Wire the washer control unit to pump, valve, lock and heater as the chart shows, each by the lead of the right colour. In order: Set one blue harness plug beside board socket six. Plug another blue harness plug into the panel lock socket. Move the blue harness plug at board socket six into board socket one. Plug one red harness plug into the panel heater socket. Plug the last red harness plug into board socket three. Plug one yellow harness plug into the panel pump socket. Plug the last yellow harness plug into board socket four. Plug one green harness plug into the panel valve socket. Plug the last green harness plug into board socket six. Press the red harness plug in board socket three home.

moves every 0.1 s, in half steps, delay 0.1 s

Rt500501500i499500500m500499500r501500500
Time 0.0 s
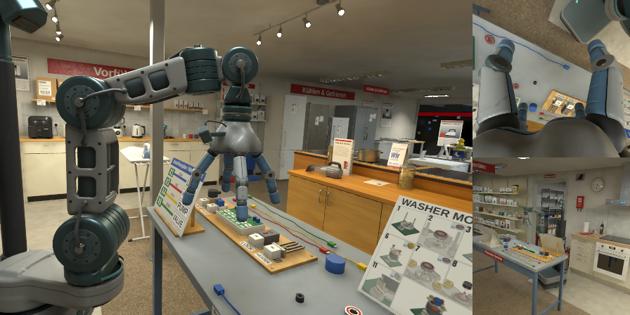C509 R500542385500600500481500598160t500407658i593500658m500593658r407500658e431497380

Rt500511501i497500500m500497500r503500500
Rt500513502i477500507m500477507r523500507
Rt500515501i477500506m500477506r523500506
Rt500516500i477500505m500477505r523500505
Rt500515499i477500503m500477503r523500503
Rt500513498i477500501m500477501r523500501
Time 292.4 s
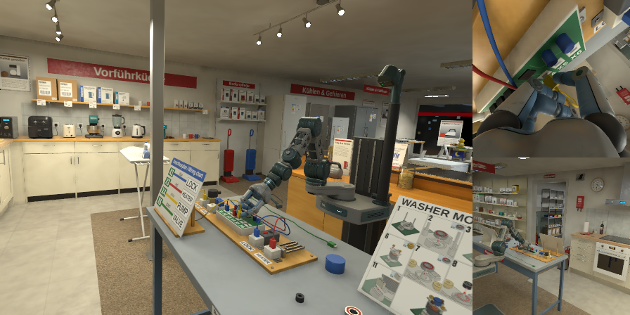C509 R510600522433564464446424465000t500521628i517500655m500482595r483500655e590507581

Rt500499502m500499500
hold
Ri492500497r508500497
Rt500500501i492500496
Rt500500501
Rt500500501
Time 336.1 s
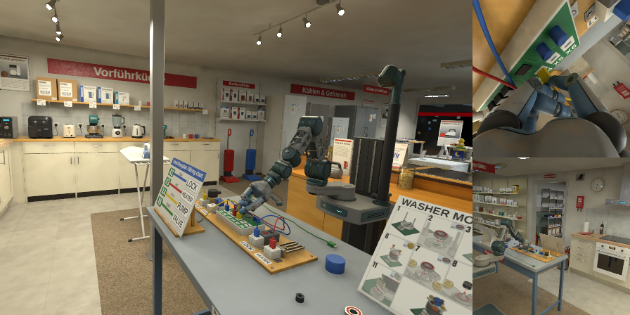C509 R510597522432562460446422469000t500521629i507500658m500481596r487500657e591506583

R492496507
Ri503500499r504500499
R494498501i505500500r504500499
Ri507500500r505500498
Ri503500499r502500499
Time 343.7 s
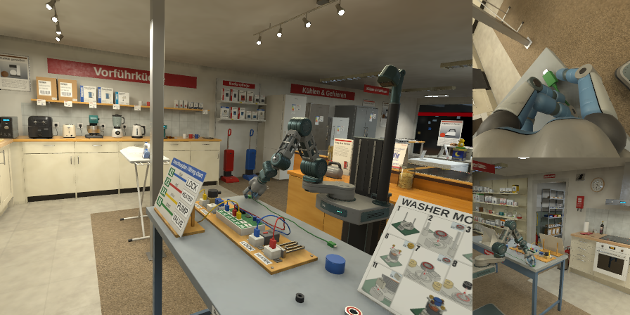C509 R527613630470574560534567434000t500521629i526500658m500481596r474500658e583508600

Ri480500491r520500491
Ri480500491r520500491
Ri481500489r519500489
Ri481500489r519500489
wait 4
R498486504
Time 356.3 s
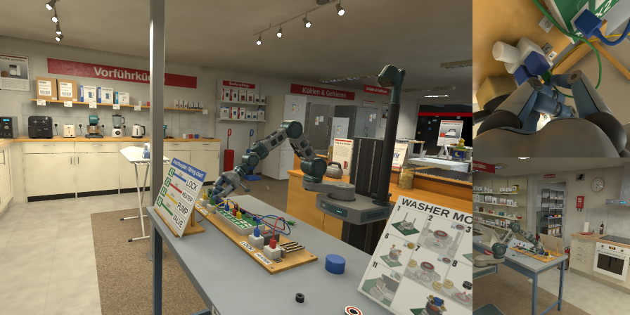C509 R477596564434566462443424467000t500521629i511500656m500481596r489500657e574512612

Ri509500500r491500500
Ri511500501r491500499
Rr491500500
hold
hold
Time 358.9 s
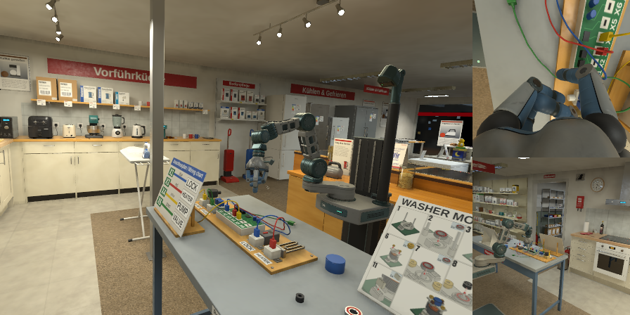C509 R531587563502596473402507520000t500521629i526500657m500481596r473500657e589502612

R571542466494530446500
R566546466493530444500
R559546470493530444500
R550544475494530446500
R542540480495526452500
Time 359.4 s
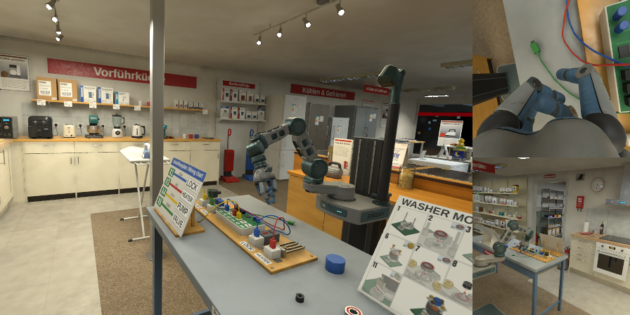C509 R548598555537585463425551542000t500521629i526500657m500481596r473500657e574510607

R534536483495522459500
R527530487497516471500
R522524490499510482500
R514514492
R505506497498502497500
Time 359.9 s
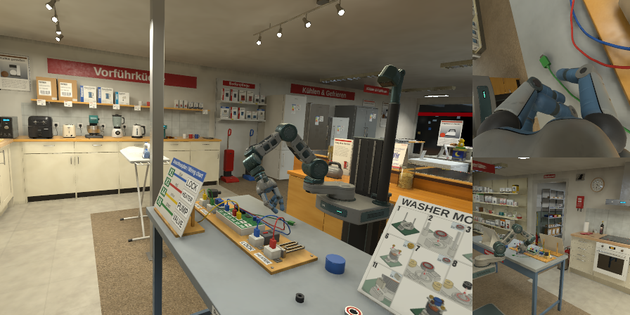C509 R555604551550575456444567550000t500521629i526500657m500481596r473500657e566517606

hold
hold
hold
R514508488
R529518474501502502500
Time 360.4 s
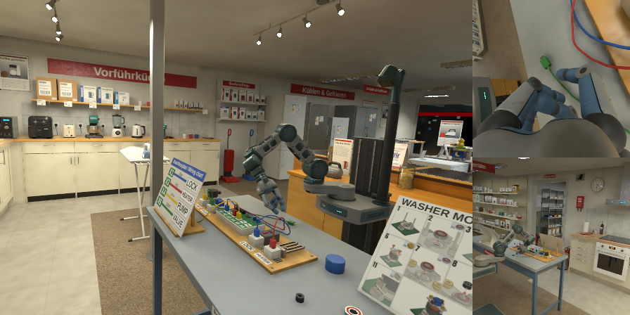C509 R556605550550574455445567549000t500521629i526500657m500481596r473500657e566517605

R542528464501504502500e516492484
R542532464501506502500
R531528473
R520522479500504500500
R512514489
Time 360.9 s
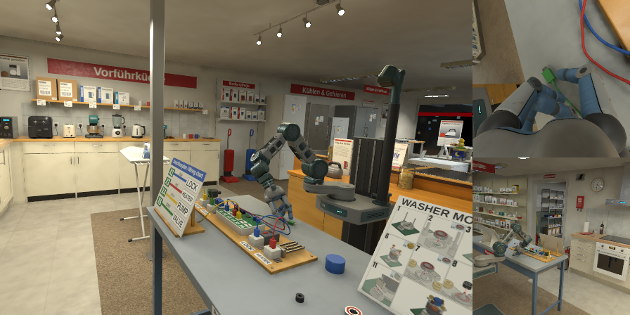C509 R564612542548575454446567552000t500521629i526500657m500481596r473500657e569516601

hold
hold
hold
Ri490500500r509500501
Ri480500491r520500491
Ri480500491r520500491
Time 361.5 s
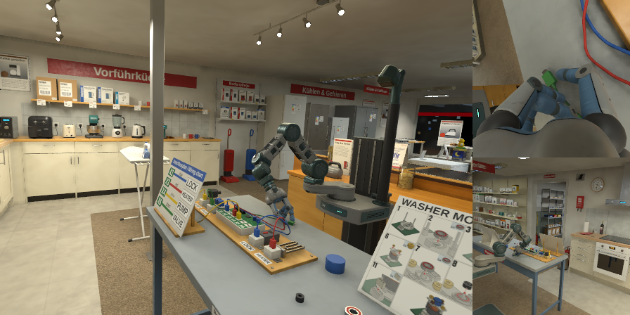C509 R565613542548574453447567552000t500521629i522500657m500481596r477500658e569516600

Ri481500489r519500489
Ri481500489r519500489
hold
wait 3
R499488498
R497476499501500502500
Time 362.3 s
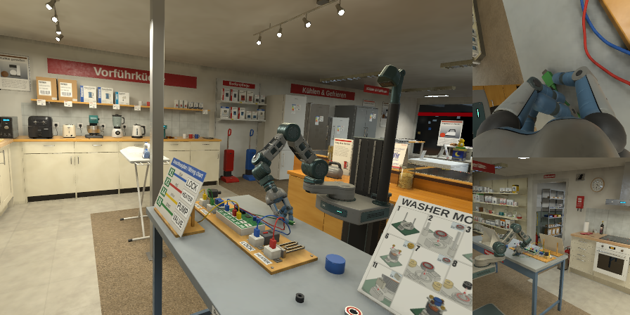C509 R565612542548574453447567552000t500521629i516500655m500481596r483500655e570515601

R497462499501496506500
R497454499501492513500
R496442498502484524500
R496432498506480534500
R492422493506474543500
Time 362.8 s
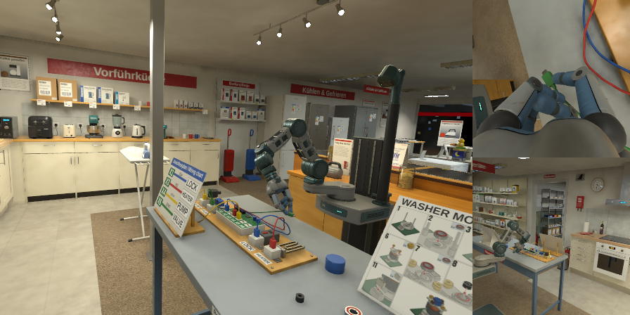C509 R563599541539583459432555547000t500521629i516500655m500481596r483500655e581507602

R487414489505470548500
R475412480506468550500
R466414473507468552500
R456422463507468552500
R450430457507468552500
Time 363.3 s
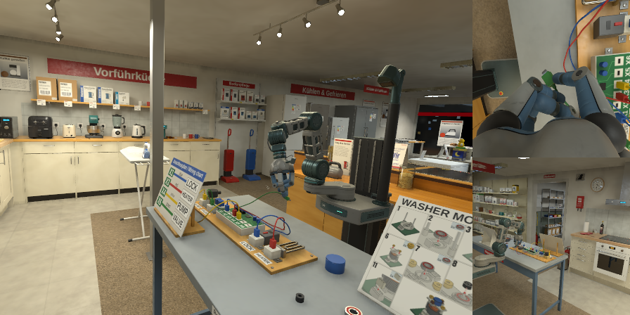C509 R555578536508595471405516526000t500521629i516500655m500481596r483500655e599500602

R441442451507470552500
R437452446508470553500
R432466442506468554500
R430478439506468554500
R427494438506470554500
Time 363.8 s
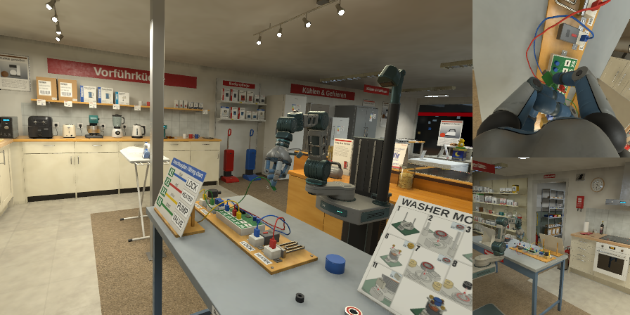C509 R538566523473592473404471498000t500521629i516500655m500481596r483500655e603499594

R426506436507470556500
R428526440507470556500
R435546447506470554500
R453566463505472545500
R471580478503478537500
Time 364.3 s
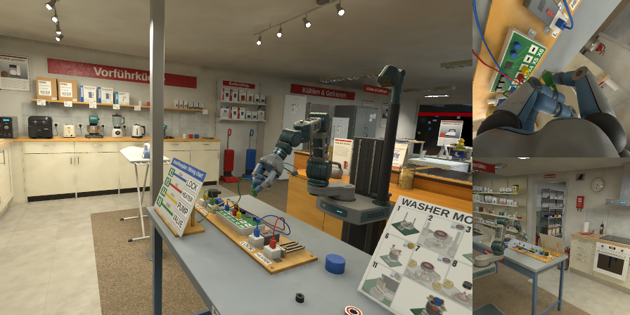C509 R521573509443575467430434472000t500521629i516500655m500481596r483500655e601502583

R485582490502484527500
R494576497501490518500
R497566502501496509500
R498554501
R500542500
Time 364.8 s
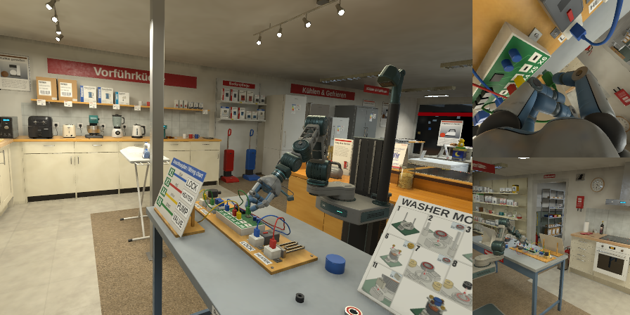C509 R518590507435566463443425466000t500521629i516500655m500481596r483500655e597506577

R501532502
R501518502
hold
hold
hold
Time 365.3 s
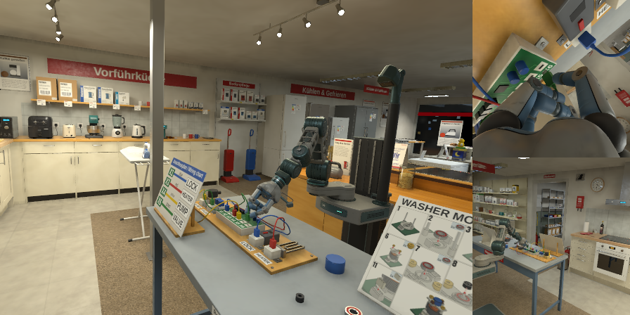C509 R518595507435567463443425466000t500521629i516500655m500481596r483500655e596507575

hold
R500504500
R503508501500498500500
R503510501
R503510501
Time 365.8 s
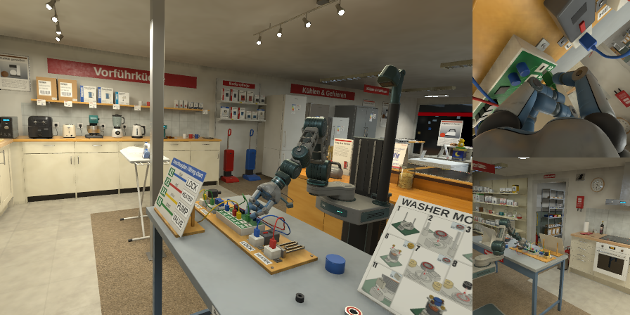C509 R519596507436567462443425466000t500521629i516500655m500481596r483500655e596507575

R500510500
R500512500
R500510500
R500510500
hold
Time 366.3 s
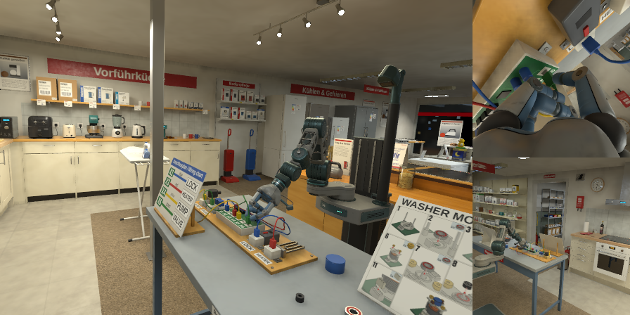C509 R519598507436566462443425466000t500521629i516500655m500481596r483500655e595508573

R498508501
R498506501
hold
hold
hold
hold
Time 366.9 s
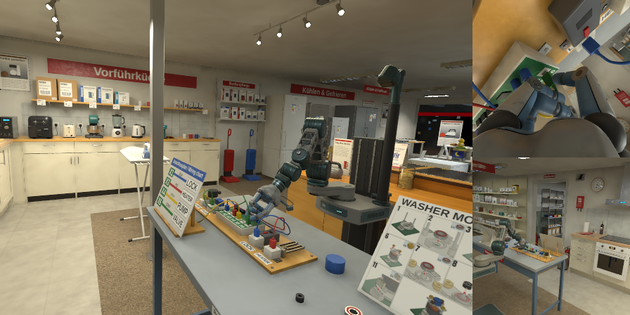C509 R519598507436566462443425466000t500521629i516500654m500481596r483500655e595508573

hold
R498510501
R498512501
R498514501
R497514499
hold
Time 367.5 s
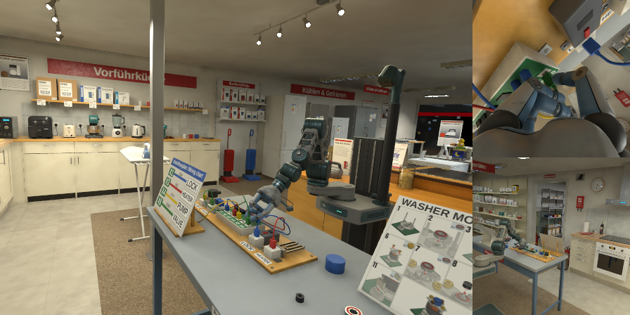C509 R519599507435566462443425466000t500521629i516500654m500481596r483500655e594509573

hold
hold
hold
hold
hold
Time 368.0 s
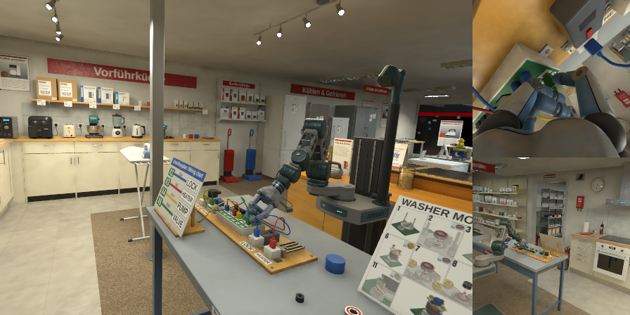C509 R519600507435566462443425466000t500521628i516500654m500481596r483500655e594509572

hold
hold
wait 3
Ri486500492r515500492
Ri509500499r492500499
Rr491500499
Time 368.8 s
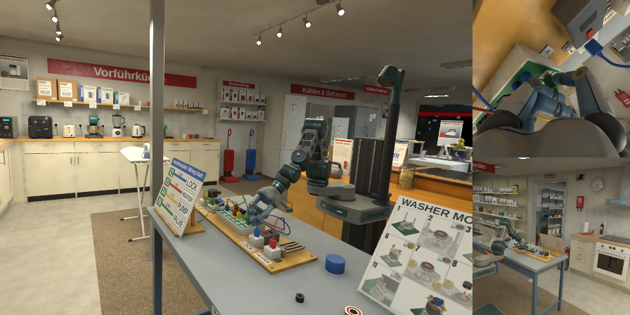C509 R519600507436566462443425466000t500521629i516500654m500481596r482500655e594509572

Ri509500499r491500499
Ri505500501m500495502r496500501
Ri499500503r503500502
Ri494500502r506500502
Ri494500502r505500502
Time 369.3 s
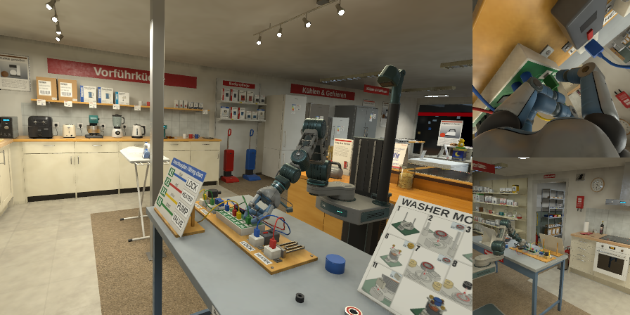C509 R519600507436567462443425466000t500521628i524500655m500481596r476500655e594509572

Ri497500502
hold
Rr501500501
hold
hold
R498492501
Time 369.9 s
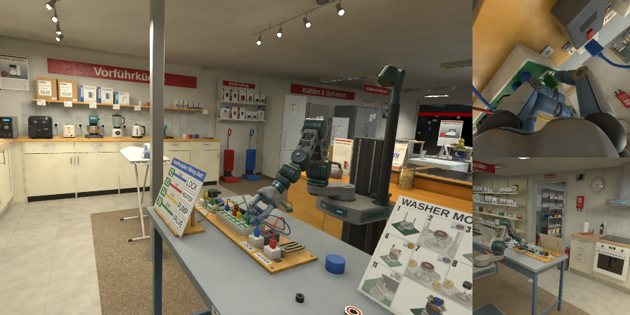C509 R519600507436567462443425466000t500521628i520500657m500481596r480500658e594509572

R498482501
R498474501498502501500
R498476501
R500486500
hold
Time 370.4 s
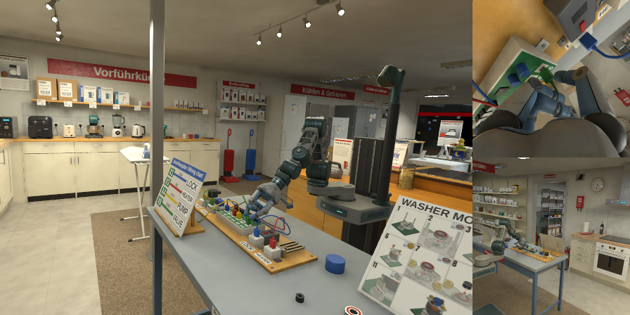C509 R518595507435566462443425467000t500521629i520500657m500481596r480500658e596507575

hold
hold
R500498500
hold
R500498500
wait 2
Ri491500500r509500500
hold
Ri491500500r509500500
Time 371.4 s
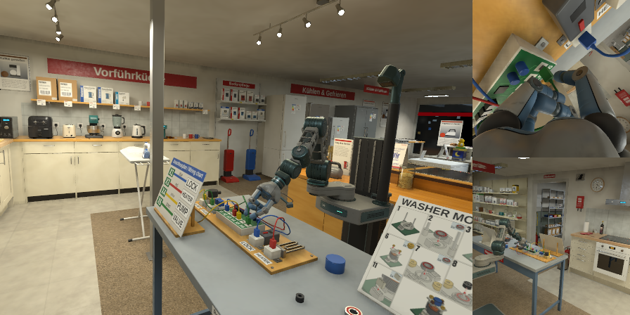C509 R518595507435566462443425467000t500521629i517500658m500481596r484500658e596507575

hold
Ri495500499r504500499
R500500500i494500499r505500498
Ri492500498r507500497
Ri492500497r508500496
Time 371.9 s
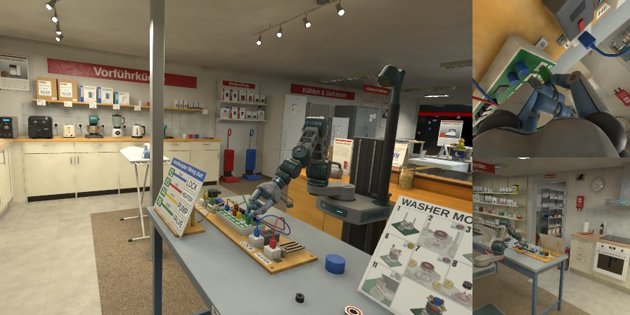C509 R518595507435566462443425467000t500521629i510500658m500481596r489500658e596507575

Ri492500496r510500495
Ri492500495r511500494
hold
hold
R500504500
R498510501
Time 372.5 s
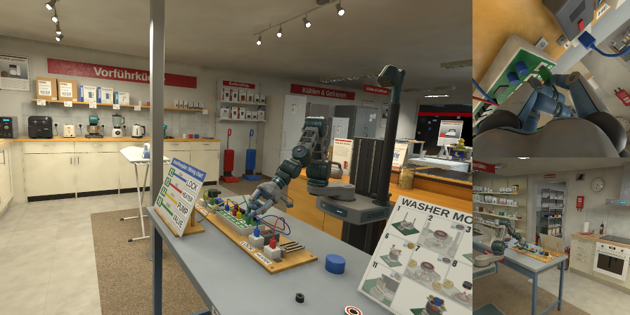C509 R518595507435566462443425467000t500521629i510500658m500481596r490500658e596507575

R498514501
R501516502i500500499r501500499
R501516502r502500499
Ri499500498
Ri498500499r503500499
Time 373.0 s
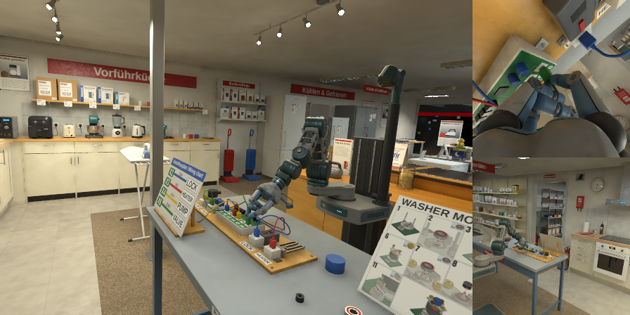C509 R518596507435565462443424468000t500521629i511500657m500481596r490500657e595507574

Ri496500499
Ri495500499r503500500
R500518500
R500524500
R500530500
R503536501
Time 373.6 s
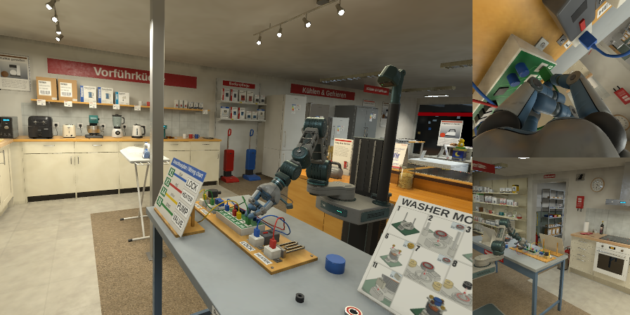C509 R518597507434565462444424468000t500521629i511500658m500481596r491500658e595508574

R500532500i499500499r500500499
Ri498500499
R499526498i497500499r500500499
R500516500i496500499
R498508501i496500500r502500500
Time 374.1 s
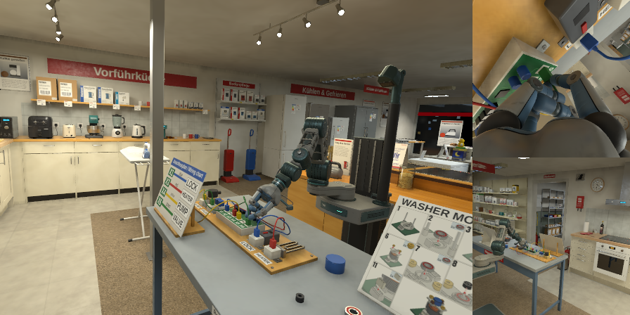C509 R518597507434565461444424468000t500521629i510500657m500481596r489500657e595508573

R498502501i496500500r503500500
R498500501
hold
Ri500500498
Ri502500498r505500497
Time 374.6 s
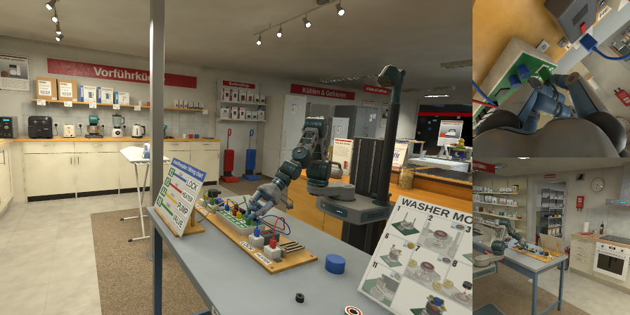C509 R519596507435566462443425467000t500521629i510500658m500481596r489500658e595508574

Ri504500499r506500496
Ri509500500r491500500
Ri509500500r491500500
Ri509500500r491500500
Ri510500500r491500500
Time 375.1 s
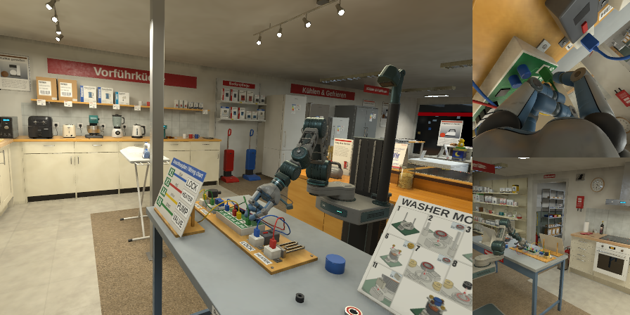C509 R518597507435566462443425467000t500521629i520500657m500481596r483500657e595508574

Rr490500500
Ri504500500
Rr496500500
hold
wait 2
R515492510e507494517
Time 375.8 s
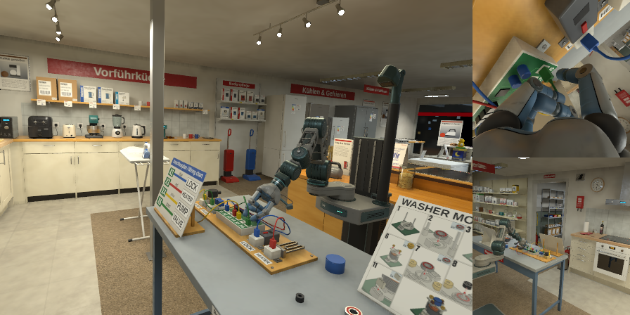C509 R518597507435566462443425467000t500521629i526500657m500481596r474500657e595508574

R532482519
R544470528
R549458529
R547436533502496499500
R534416536504492495500
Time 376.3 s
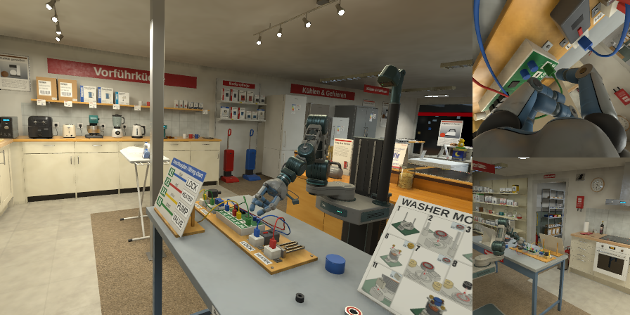C509 R528589513435566462443425467000t500521629i526500657m500481596r474500657e603501585

R498406540508486491500
R458410543514478488500
R417428544514472485500
R393450539516466484500
R377484527518464483500
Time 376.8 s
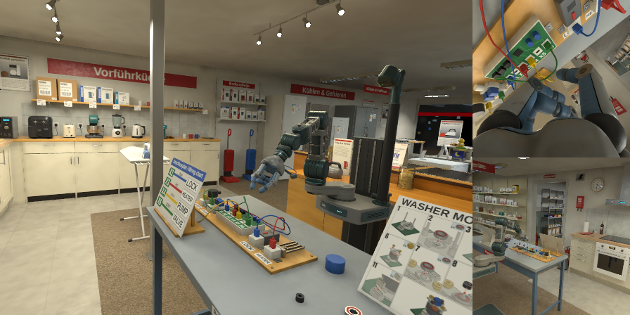C509 R520569523449575459443434450000t500521629i526500657m500481596r474500657e599500599

R375512515518464483500
R386540503514468485500
R401556497511474487500
R427562494508482491500
R449564492504488495500
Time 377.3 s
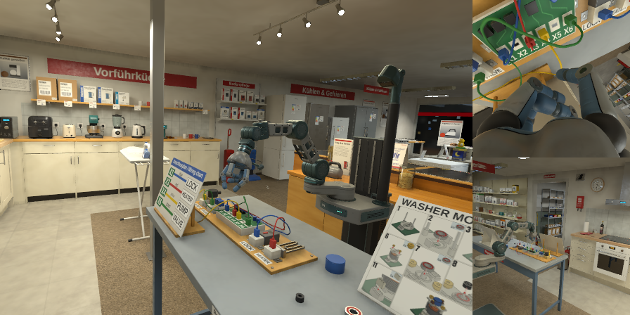C509 R493576526473587459452451427000t500521629i526500657m500481596r474500657e568519590

R470554492
R481542495
R491522496501500502500
hold
hold
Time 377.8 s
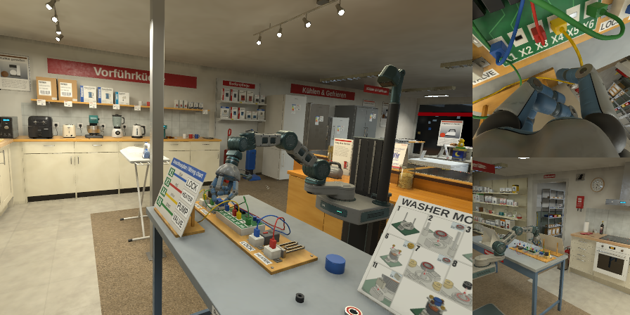C509 R487588524476588460454453424000t500521629i526500657m500481596r474500657e563526587

R500500500
hold
Ri492500500r508500500
hold
hold
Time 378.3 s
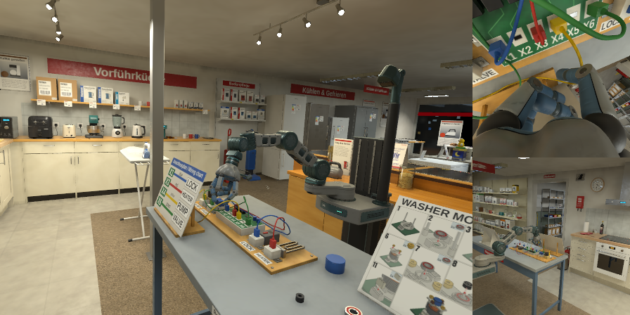C509 R487588524475588460454453425000t500521629i523500658m500481596r477500657e563526587

hold
hold
hold
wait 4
R511498503497508502500
R525496507495518503500
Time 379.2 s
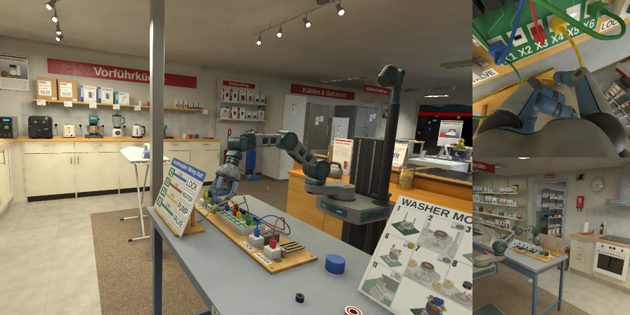C509 R487588524474588460453452426000t500521629i518500657m500481596r482500657e565524588

R536492509492532507500
R541496511490542510500
R547500514489548513500
R552504518489548513500
R547514517492538509500
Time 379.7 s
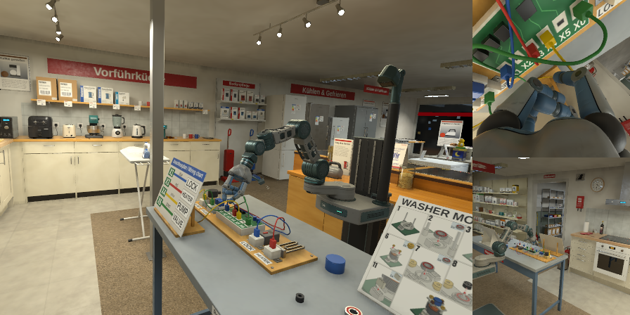C509 R498587528452581465436441451000t500521629i518500657m500481596r482500657e583509591

R538526513496526505500e532486503
R525532511
R515530510500504500500
R509524504
R507520500
